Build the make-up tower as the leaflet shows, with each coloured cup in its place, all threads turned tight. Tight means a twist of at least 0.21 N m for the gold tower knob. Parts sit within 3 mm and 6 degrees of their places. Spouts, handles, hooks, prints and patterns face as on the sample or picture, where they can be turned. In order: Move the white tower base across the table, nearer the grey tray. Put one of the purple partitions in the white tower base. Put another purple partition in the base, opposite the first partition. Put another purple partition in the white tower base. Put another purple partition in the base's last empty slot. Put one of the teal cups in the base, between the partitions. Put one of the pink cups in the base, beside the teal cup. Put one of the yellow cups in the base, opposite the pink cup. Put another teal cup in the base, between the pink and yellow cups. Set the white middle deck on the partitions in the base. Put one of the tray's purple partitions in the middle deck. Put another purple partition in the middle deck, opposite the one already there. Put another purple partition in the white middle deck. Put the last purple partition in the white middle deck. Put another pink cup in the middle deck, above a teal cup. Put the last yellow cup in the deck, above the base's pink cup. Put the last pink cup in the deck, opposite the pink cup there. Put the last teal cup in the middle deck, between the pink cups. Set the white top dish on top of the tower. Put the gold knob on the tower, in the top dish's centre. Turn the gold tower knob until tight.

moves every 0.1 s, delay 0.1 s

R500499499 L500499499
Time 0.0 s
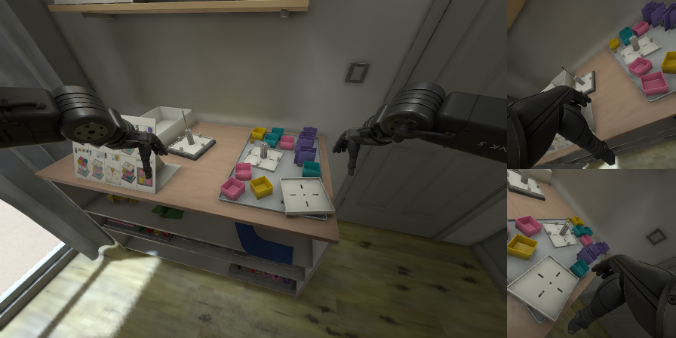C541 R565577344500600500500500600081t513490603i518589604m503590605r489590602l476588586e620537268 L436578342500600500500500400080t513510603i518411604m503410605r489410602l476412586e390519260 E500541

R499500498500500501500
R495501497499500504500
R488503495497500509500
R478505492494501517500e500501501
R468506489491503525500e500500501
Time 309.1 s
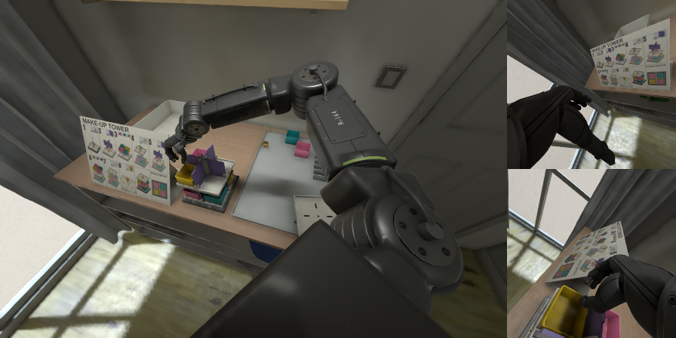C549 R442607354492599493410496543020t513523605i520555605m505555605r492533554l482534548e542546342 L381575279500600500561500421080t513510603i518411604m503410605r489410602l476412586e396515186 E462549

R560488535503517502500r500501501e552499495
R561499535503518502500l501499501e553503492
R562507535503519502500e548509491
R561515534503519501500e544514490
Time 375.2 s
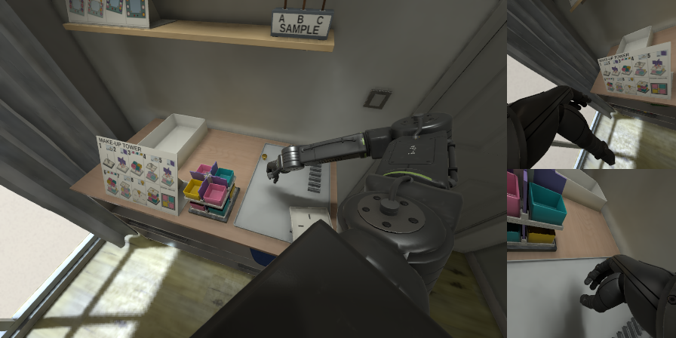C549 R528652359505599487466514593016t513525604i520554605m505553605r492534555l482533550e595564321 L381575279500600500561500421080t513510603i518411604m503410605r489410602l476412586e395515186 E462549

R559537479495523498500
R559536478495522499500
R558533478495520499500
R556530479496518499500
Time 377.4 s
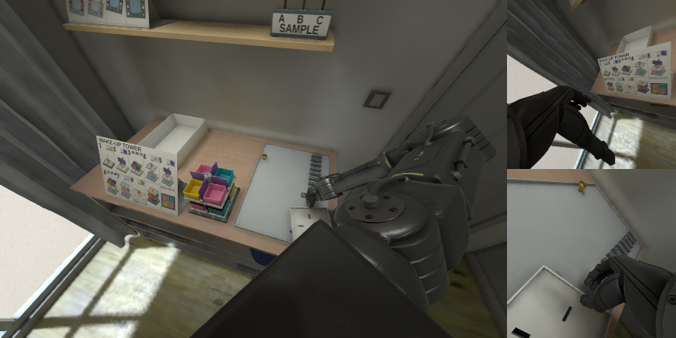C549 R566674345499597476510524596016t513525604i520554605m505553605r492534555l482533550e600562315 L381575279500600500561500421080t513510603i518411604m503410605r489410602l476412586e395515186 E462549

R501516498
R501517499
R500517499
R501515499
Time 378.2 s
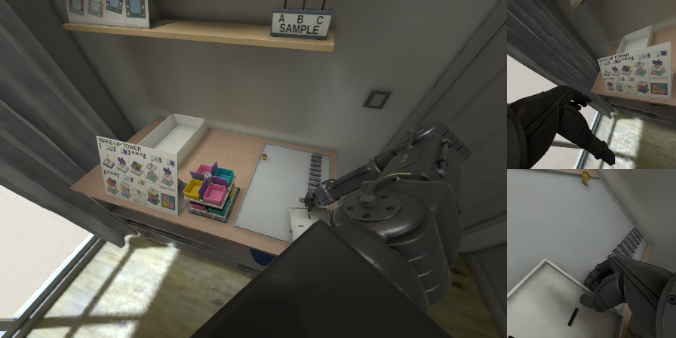C549 R566682344499597476510524596016t513525604i520554605m505553605r492534555l482533550e597568318 L381575279500600500561500421080t513510603i518411604m503410605r489410602l476412586e395515186 E462549

R500500499
hold
Rt500505500i500495500m500496500
R501501499
Rt500505500i500495500m500495500
Rt500505500i500495500m500495500
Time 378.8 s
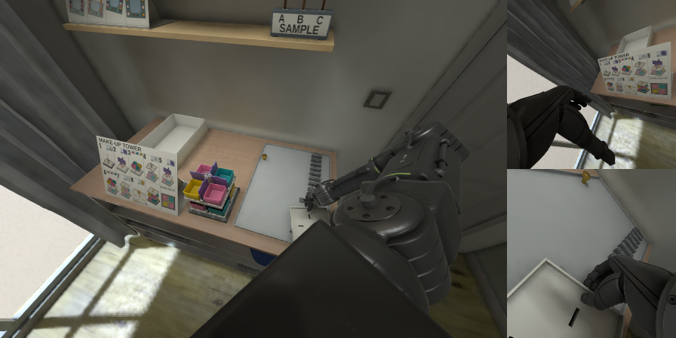C549 R566682345499597476510524596009t513528605i520549605m505549605r492534555l482533550e597568318 L381575279500600500561500421080t513510603i518411604m503410605r489410602l476412586e395515187 E462549

Rt500505500i500495500m500495500
Rt500506500i500494500m500499500
Rt500507499i500499499m500501499
R500501499t501512496i499495498m500495498
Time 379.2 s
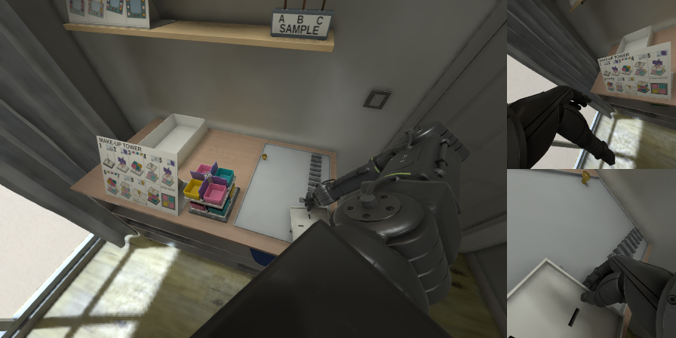C549 R566682345499597476510524596005t512529606i520546606m505548605r492534555l482533550e597568318 L381575280500600500561500421080t513510603i518411604m503410605r489410602l476412586e395515187 E462549

R500497499t504530485i497486493m499486493r500500498l501500498
R500492499t507542472i495478489m498479488
R500486499t507541469i493477487m497478486r500500497
R500483499t507542468m496478485l500500498
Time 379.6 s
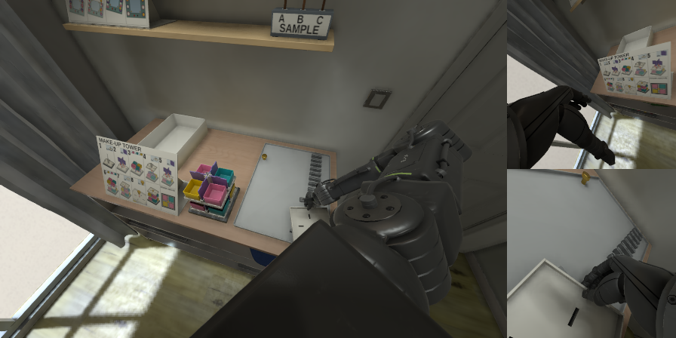C549 R566680344499597476510524596000t512534604i520543605m506545605r492534553l482533548e598566317 L381575279500600500561500421080t513510603i518411604m503410605r489410602l476412586e395515186 E462549

R501484499r500500498
Ri494478487r500500498l500500498
R500494499t509541469r500500498l501500498
hold
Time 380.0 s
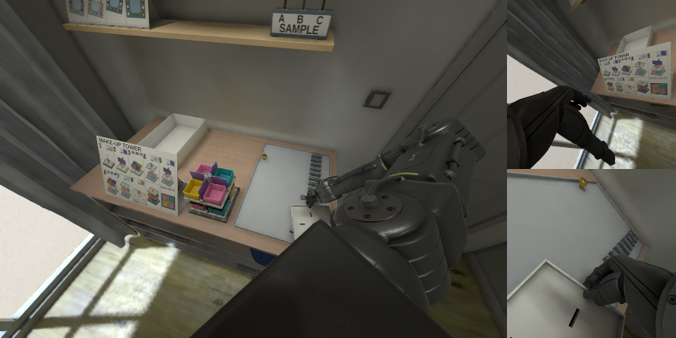C549 R566677345499597476510524597000t512534604i520544605m505545605r492534551l482533546e599564316 L381575279500600500561500421080t513510603i518411604m503410605r489410602l476412586e395515187 E462549

Rr500500498l500501498
hold
R499498499
R492494502500501501500r500501498l500501498
R483488507
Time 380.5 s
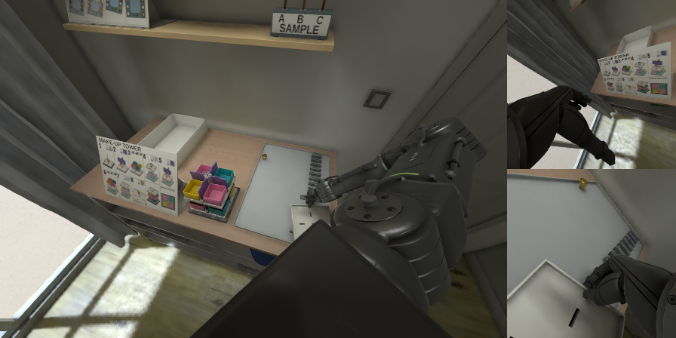C549 R566676345499597476510524597000t512534604i520544605m505545605r492534549l482534544e599564316 L381575279500600500561500421080t513510603i518411604m503410605r489410602l476412586e395515186 E462549

R470479514500502501500
R460470521499503501500
R452463525499505501500r499501499
R449458526499506500500
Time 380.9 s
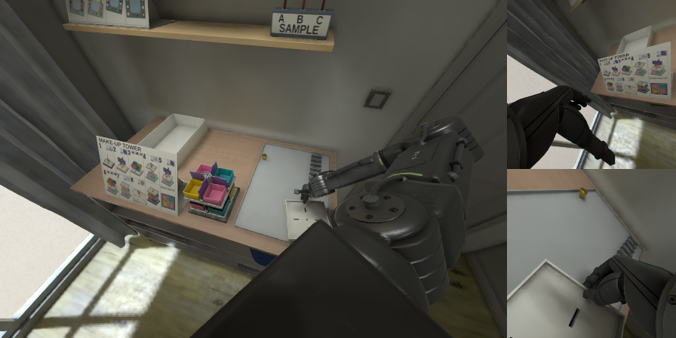C549 R556670350497597477513524596000t512534604i520544605m505545605r492535548l482535543e598564317 L381575280500600500561500421080t513510603i518411604m503410605r489410602l476412586e395515186 E462549

R448454523499507500500
R448452521499509499500
R447451518499510499500
R447450516499511499500
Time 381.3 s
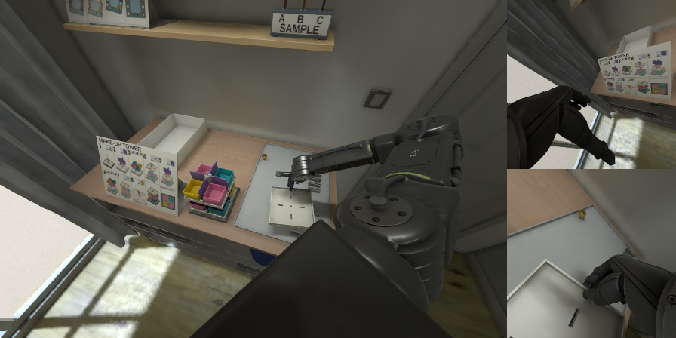C549 R539656358495597477521524595000t512534604i520544605m505545605r491535547l482535543e594565322 L381575279500600500561500421080t513510603i518411604m503410605r489410602l476412586e395515186 E462549

R446451514499512499500e469505525
R445452512499513499500e463502528
R446456510499512499500e457489531
R449459508499511500500e454474531
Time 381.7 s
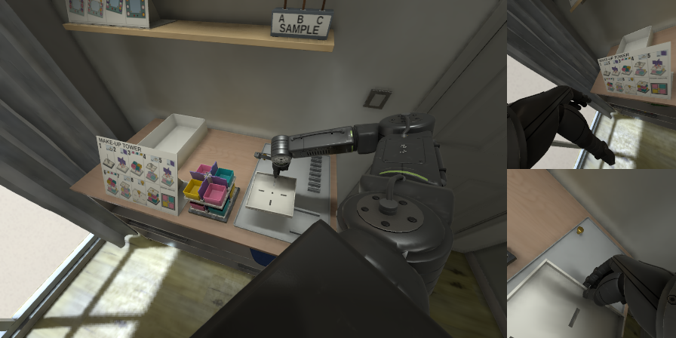C549 R522641363493597477534524591000t512534604i520544605m505545605r491535547l482535543e583566330 L381575279500600500561500421080t513510603i518411604m503410605r489410602l476412586e395515186 E462549

R450461509500511500500e448462530 Le500499501
R448460511500511500500e442456526
R443461513500510500500e436455522
R438464514500509500500e428457517
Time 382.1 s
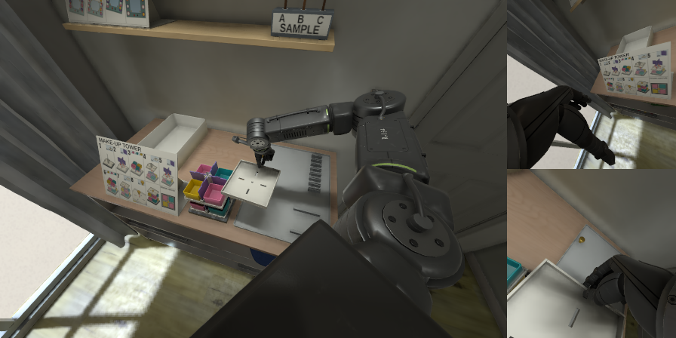C549 R505629366491597477545525586000t512534604i520544605m505545605r491535547l482535543e566554339 L381575279500600500561500421080t513510603i518411604m503410605r489410602l476412586e396515186 E462549

R434472515e425458510
R432480517501501501500e423469505
R433491518501496502500e429486501
R437502519501492503500e435502499
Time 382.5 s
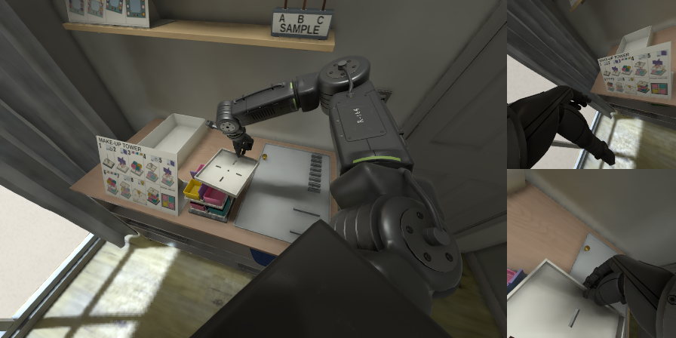C549 R484621372490597478550525583000t512534604i520544605m505545605r491535547l482535543e542543342 L381575279500600500561500421080t513510603i518411604m503410605r489410602l476412586e396515186 E462549

R446512517501489502500e446515498
R457516515501488502500e457518497
R470516511500489502500e470520498
R480514508500491502500e480520499
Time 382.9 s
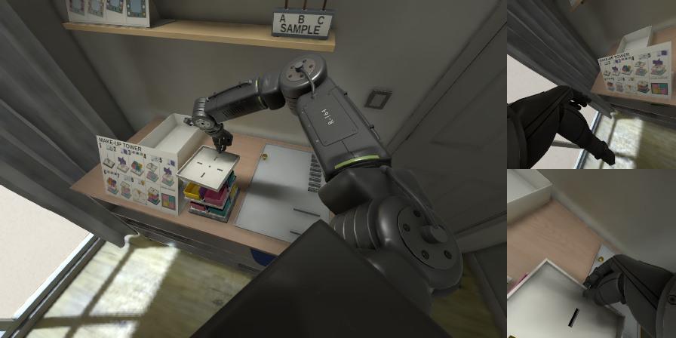C549 R467624378491597477540524588000t512534604i520544605m505545605r491535547l482535543e527547341 L381575279500600500561500421080t513510603i518411604m503410605r489410602l476412586e396515186 E462549

R489510504500493501500e490515499
R495506502e493512500
hold
Rm498478485r500501500
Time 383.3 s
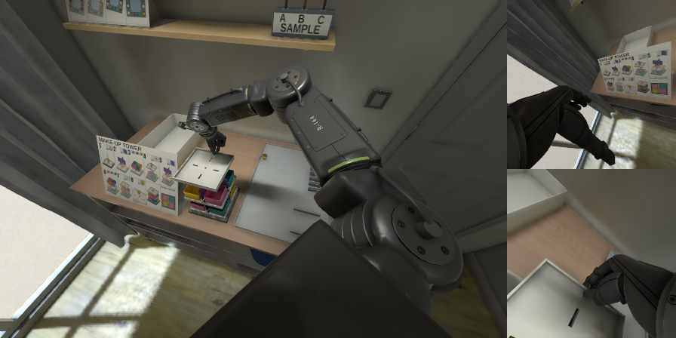C549 R462627379492597477533524591000t512534604i520544605m505545605r491535547l482535543e524550341 L381575279500600500561500421080t513510603i518411604m503410605r489410602l476412586e396515186 E462549

hold
hold
hold
hold
